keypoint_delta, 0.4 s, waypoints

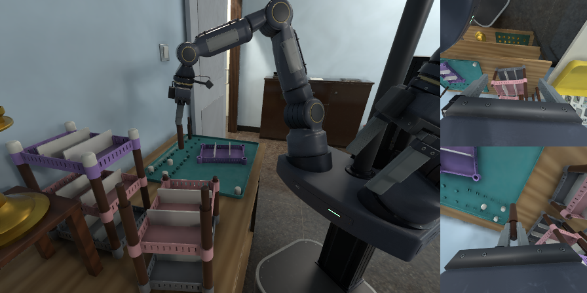R -148 239 709, -20 98 -5, 23 0 -97, 13. L 237 169 291, -39 91 12, -29 0 -96, 110. Base. Camera 1273, 0 43 90, 100 0 0

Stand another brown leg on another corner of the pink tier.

R491472347504499487499499512 L500500500 B500500500
